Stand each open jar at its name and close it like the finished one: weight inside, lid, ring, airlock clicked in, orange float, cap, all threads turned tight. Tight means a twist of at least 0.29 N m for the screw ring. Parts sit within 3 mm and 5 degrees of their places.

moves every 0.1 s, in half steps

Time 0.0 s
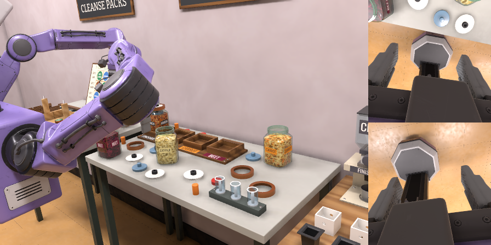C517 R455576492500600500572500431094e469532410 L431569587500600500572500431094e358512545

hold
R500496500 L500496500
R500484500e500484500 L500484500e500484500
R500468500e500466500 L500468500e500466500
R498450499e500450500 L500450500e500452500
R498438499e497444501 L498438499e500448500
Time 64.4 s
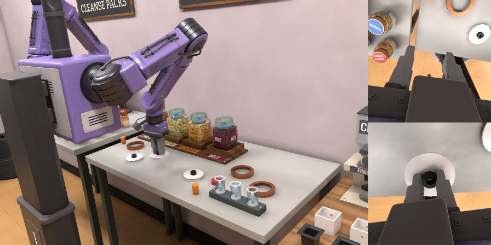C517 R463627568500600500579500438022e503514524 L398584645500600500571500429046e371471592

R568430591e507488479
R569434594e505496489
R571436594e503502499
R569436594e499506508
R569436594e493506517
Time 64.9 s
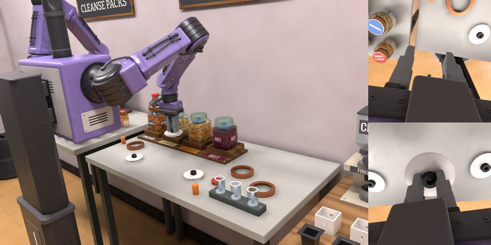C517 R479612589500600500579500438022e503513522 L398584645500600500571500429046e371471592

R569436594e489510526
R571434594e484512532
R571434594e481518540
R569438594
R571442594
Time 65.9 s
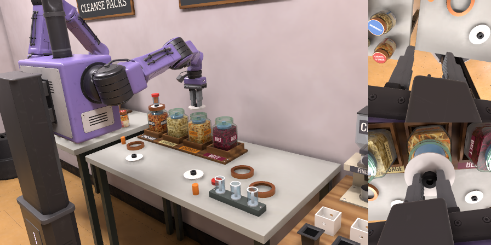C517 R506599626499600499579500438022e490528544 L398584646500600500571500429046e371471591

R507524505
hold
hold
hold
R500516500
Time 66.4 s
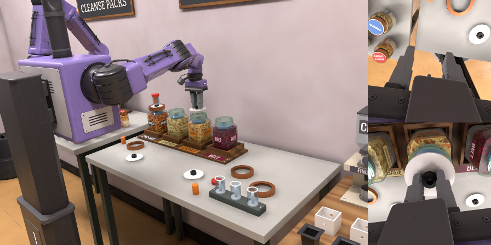C517 R507601626500600500579500438022e489530545 L398584645500600500571500429046e371471592

R500532500
R500538500
R500530500e502520501
hold
R501506498
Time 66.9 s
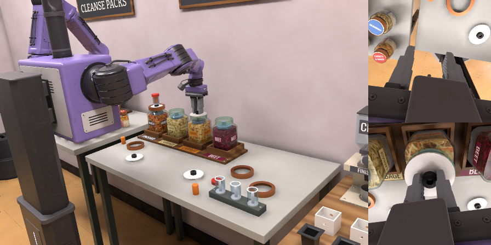C517 R507607626500600500579500438022e489534546 L398584645500600500571500429046e371471592

hold
R500502500
hold
R500502500500500500514
hold
R500500500
hold
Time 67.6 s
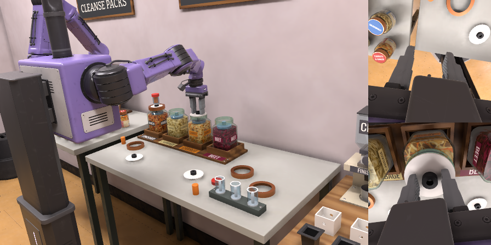C517 R507608626500600500579500438036e490534546 L398584645500600500571500429046e371471592

hold
hold
R500494500
R501470498
R499446491
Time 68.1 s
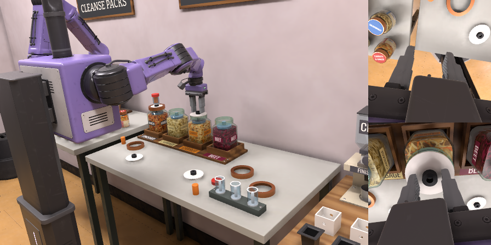C517 R507605626500600500579500438036e490533545 L398584645500600500571500429046e371471592

R496438468
R491454438
R486490408e564440414
R483528389499500502509e565458406
R482554382e559476410
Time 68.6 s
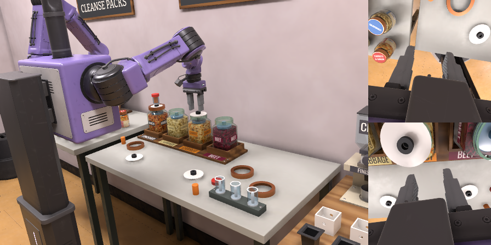C517 R504601609500600500579500438045e500520531 L398584645500600500571500429046e371471592

R484566383e549484414
R481568384e542492420
R481570384e536498424
R481570384e532504429
R483570385
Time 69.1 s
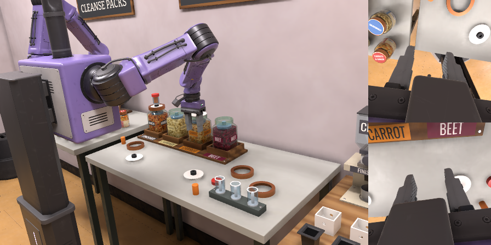C517 R500616583500600500579500438045e510518513 L398584645500600500571500429046e371471592

R483570385
R482568386
R482568386e519516432
R483566389e518524436
R485558401e514526445
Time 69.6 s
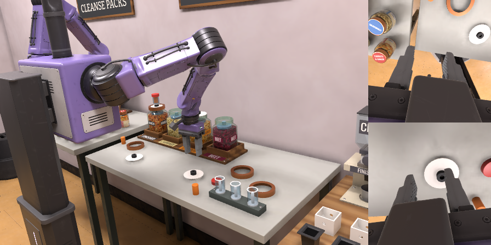C517 R497631558500600500578500438045e514521498 L398584645500600500571500429046e371471592

R487548421e509518456
R492530451
hold
hold
hold
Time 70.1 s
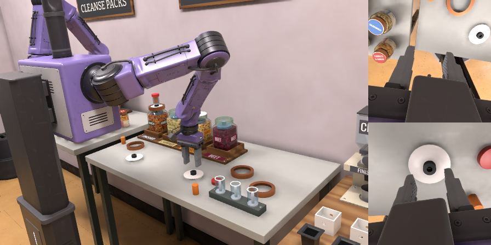C517 R495636550500600500579500438045e515523492 L398584645500600500571500429046e371471592

hold
R502520501
R500542500
R500554500
R499550502
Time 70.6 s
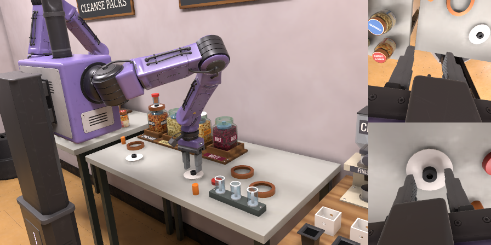C517 R495643550500600500578500438045e516526496 L398584645500600500571500429046e371471592

R500532500
hold
hold
R500500500501500498470
hold
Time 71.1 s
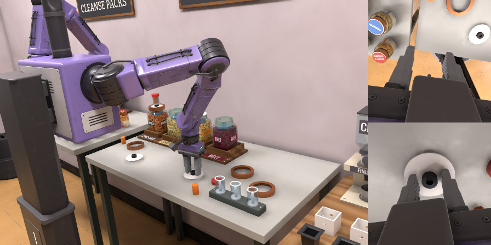C517 R495646550500600500579500438024e516529498 L398584645500600500571500429046e371471592

hold
hold
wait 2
R501470503500500500490e500488478
R503438503
R512406514
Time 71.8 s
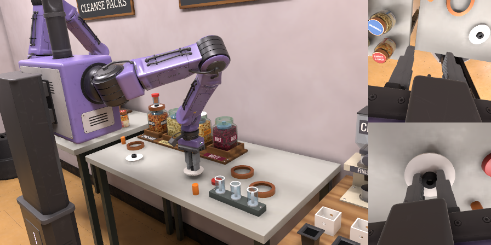C517 R496640550500600500579500438023e516527495 L398584645500600500571500429046e371471591

R519390523
R529386540e487450479
R539390553
R550400566
R557410576
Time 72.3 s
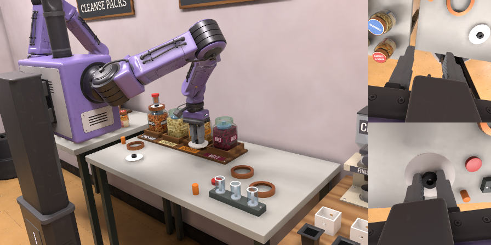C517 R504616561500600500579500438022e513515491 L398584645500600500571500429046e371471592

R561418582e491484537
R564426585e492492546
R567434588e492498555
R570438592e490502565
R570442592
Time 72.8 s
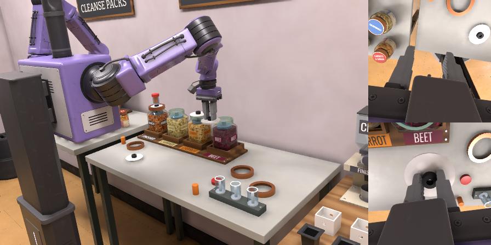C517 R519600580500600499579500438022e511513502 L398584645500600500571500429046e371470592

R569448594
R568468591
R564494585
R548528561e488554566
R530550536
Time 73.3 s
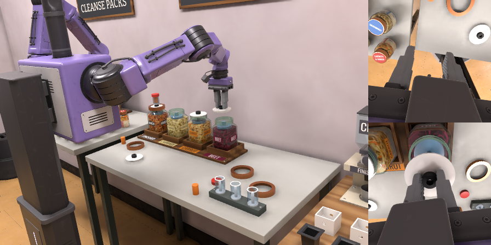C517 R532597598500600499579500438022e507519521 L398584646500600500571500429046e371471592

R514544512
R506524502
R501506498
R498500499500500500500
hold
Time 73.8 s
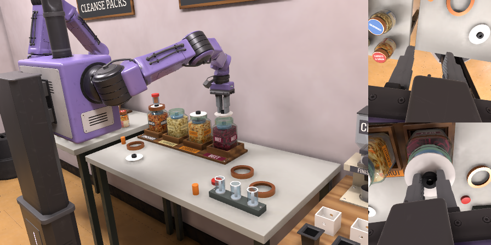C517 R533601599500600500579500438022e507524523 L398584645500600500571500429046e371471592

hold
R500518500
R501532498
R501536498
R500528500
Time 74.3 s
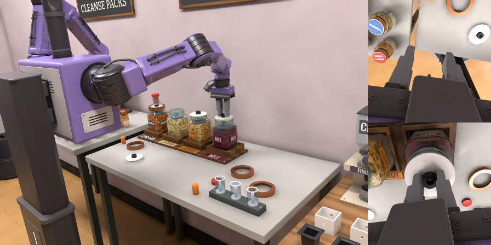C517 R533606599500600500579500438022e507525524 L398584645500600500571500429046e371471592

R500518500
hold
hold
hold
hold
R500502500500500500514
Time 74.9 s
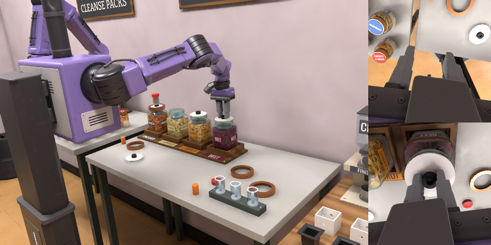C517 R533607599500600500579500438022e507526524 L398584645500600500571500429046e371471592

hold
hold
hold
R501498498
hold
R501484498
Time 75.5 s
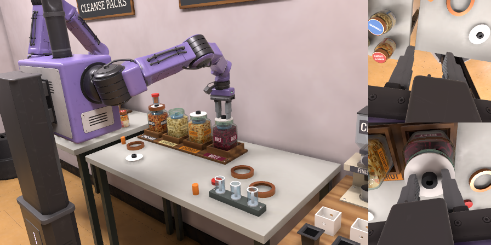C517 R533608599500600500579500438036e507526524 L398584645500600500571500429046e371471592

R501460498
R504438486
R506430466
R513446436e520462430
R520480409e529476410
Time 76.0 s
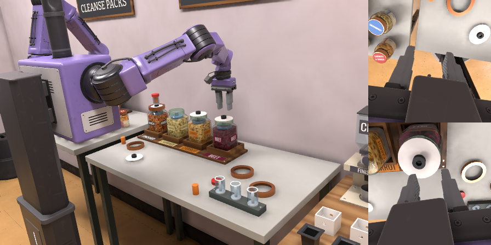C517 R535595592500600500579500438036e508519517 L398584646500600500571500429046e371471592

R525516393499500502540e532492403
R526542390499500502540e527502403
R525554391500500500536e523512408
R523560393
R522558394
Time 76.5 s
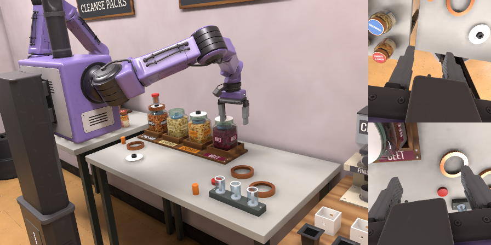C517 R541605568500600501579500438093e514519495 L398584645500600500571500429046e371471592

R522558394
R523560393
R523560393e501532418
R523560393e499540419
R522560394
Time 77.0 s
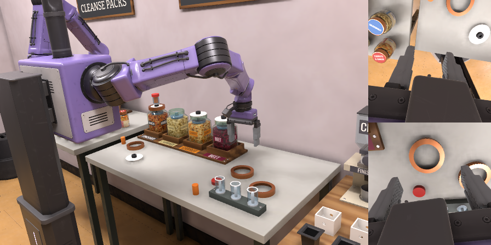C517 R546619544500600501579500438093e515525477 L398584645500600500571500429046e371471592

R523560393
R525560393
R525560393
R524560395
R521554403
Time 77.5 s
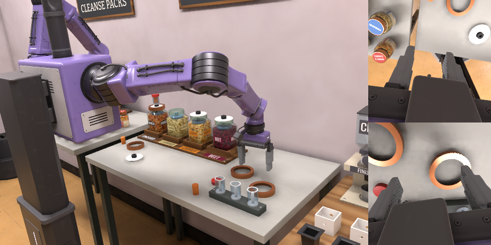C517 R551632520500600500579500438093e512533461 L398584645500600500571500429046e371471592

R517546416
R513530443
R506516470
hold
hold
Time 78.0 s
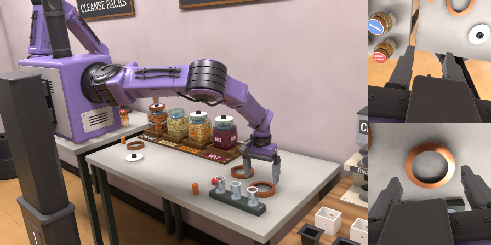C517 R553638510500600500579500438093e509537455 L398584645500600500571500429046e371471592

hold
hold
R502522501e509508515
R502546501
R502560501
R501554503
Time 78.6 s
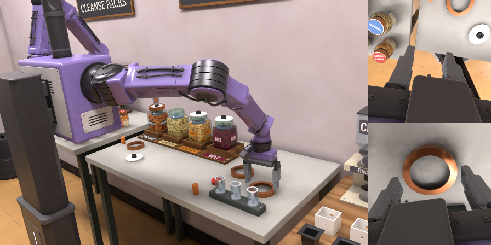C517 R554644510500600500579500438093e511538459 L398584645500600500571500429046e371471592

R499534502500500500500
R500516500
hold
R500500500500500500489
hold
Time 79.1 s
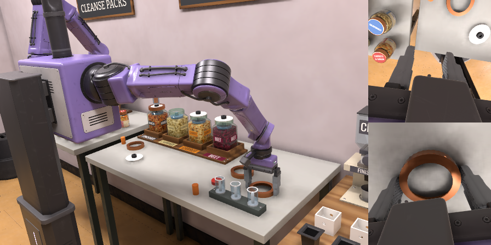C517 R554648510500600500579500438088e512539462 L398584645500600500571500429046e371471592

hold
hold
R500498500500500500492
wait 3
R498472504500494500500
R497444512500486500500
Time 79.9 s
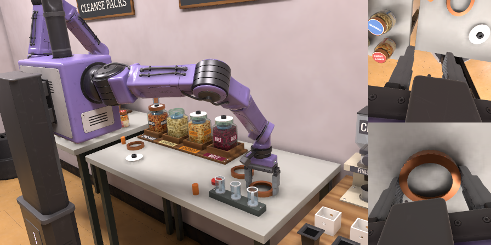C517 R554647510500600500579500439088e512538461 L398584645500600500571500429046e371471592

R493416534500462500500
R486408555500436500500
R480414579500410500500e504478512
R479426593500394500500e512480533
R477438599499386502500e518480551
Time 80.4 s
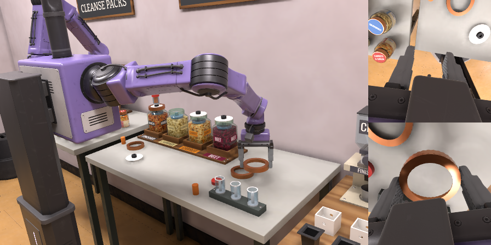C517 R551630521500600500597500477088e512534461 L398584645500600500571500429046e371471592

R478444599500384500500e518478557
R477446599500384500500e517482559
R476446600500384500500
R476446600500386500500
R476446600500386500500
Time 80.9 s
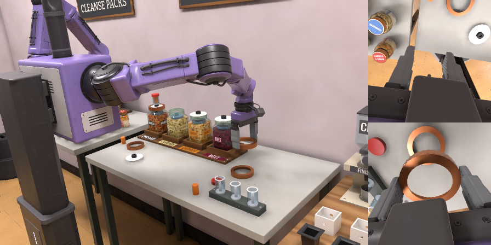C517 R546616546500600499572501569088e515529475 L398584645500600500571500429046e371471592

R477446599502384501500e507490566
R477446599502384501500e506496570
R477446599502384501500e502496572
R478446599500384500500e498496573
R478446599501384498500e496498578
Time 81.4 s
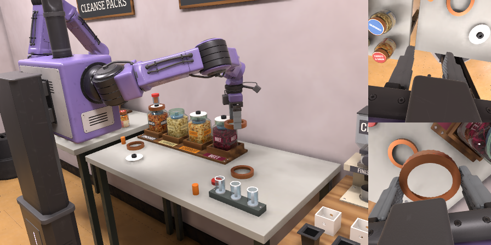C517 R541604568500600499490500599088e516527491 L398584645500600500571500429046e371471592

R476446600500384500500e492502583
R476450600502384501500e488506586
R477458599502386501500e484512586
R478478595503390499500e480518585
R479502587503400499500e478528580
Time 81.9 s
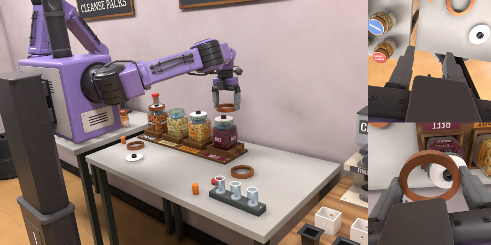C517 R535594591500600500416500554088e513529510 L398584645500600500571500429046e371471592

R485532563500426500500
R491550537500454500500
R498542514501478498500
R500522504
hold
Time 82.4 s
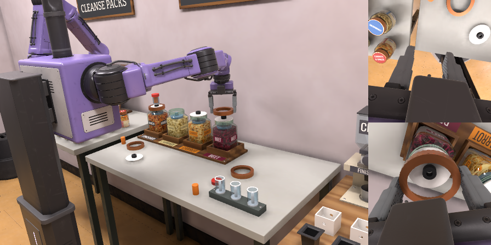C517 R533601599500600500402500520088e510535520 L398584645500600500571500429046e371471592

hold
hold
R500520500
R503538499
R503544499
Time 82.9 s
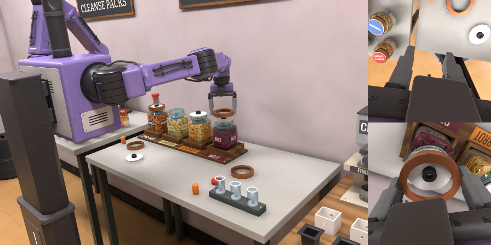C517 R533604599500600500402500520088e510536520 L398584645500600500571500429046e371471592

R503534499
R500518500
hold
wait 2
R500500500
hold
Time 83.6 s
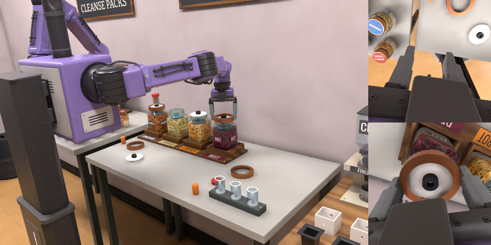C517 R534609599500600500402500520088e510538520 L398584645500600500571500429046e371471592

R500504500
R500508500500506500500
R500508500500530500500
R500504500500562500500e499500502
R500502500500594500500
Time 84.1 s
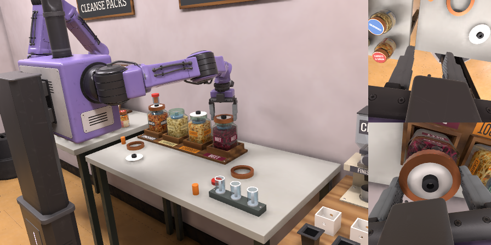C517 R534610599500600500410500543088e510538521 L398584645500600500571500429046e371471592

R500502500500614500500
R500502500500624500500
R500504500500626500500e496484505
R500504500500626500500
R500504500500628500500
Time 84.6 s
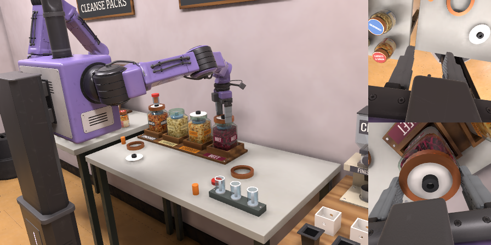C517 R534610599500600500483500599088e509534522 L398584645500600500571500429046e371471592

R500504500500628500500
R499504502500628500500e494484510
R499504502500626500500
R499504502500626500500
R499504502500626500500
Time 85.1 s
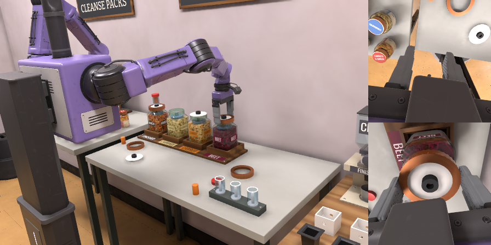C517 R534610599500600500573500568088e508530524 L398584645500600500571500429046e371471592

R499504502500628500500e490480509
R499504502500628500500
R499504502500628500500
R499504502500626500500
R499504502500626500500e488484512
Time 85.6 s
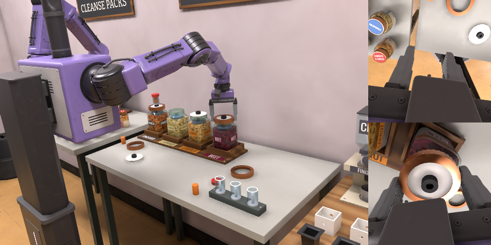C517 R533610599500600500597500476088e505524527 L398584645500600500571500429046e371471592

R499504502500628500500
R499504502500628500500
R499504502500628500500
R499504502500626500500
R499504502500626500500e482488516
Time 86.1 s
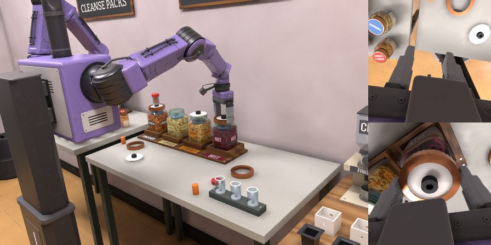C517 R533610599500600500532500405088e501520530 L398584645500600500571500429046e371470592

R500504500500628500500
R500504500500628500500
R500504500500628500500
R500504500500626500500
R500504500500624500500e482492518
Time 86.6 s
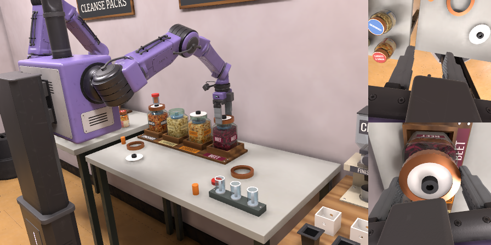C517 R533610599500600500446500416088e496517534 L398584645500600500571500429046e371471591

R500504500500610500500
R500502500500588500500
R500502500500554500500
hold
hold
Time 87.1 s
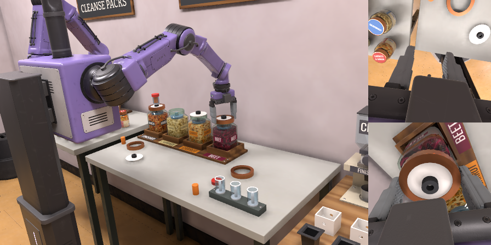C517 R533610599500600500408500461088e494516537 L398584645500600500571500429046e371471592

hold
R500502500500500500510
hold
hold
hold
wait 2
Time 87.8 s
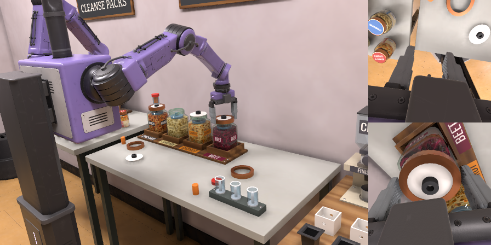C517 R533611599500600500408500461094e493516537 L398584645500600500571500429046e371471592

R500500500500496500500
R500500500500472500500
R500500500500442500500
R500500500500412500500
R500500500500392500500
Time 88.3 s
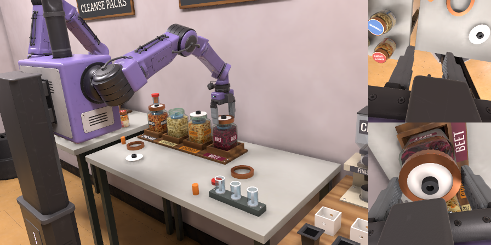C517 R533611600500600500429500429094e495517536 L398584645500600500571500429046e371471592

R500500500500384500500e524512479
R500500500500380500500
R501500498500382500500
R501500498500380500500
R500500500500380500500
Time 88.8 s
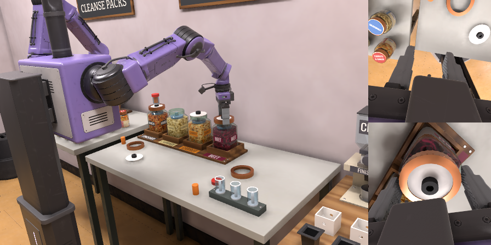C517 R534611599500600500514500401094e500519532 L398584645500600500571500429046e371471592

R500500500500380500500e521520481
R500500500500382500500
R500500500500384500500
R500500500500398500500
R500500500500418500488
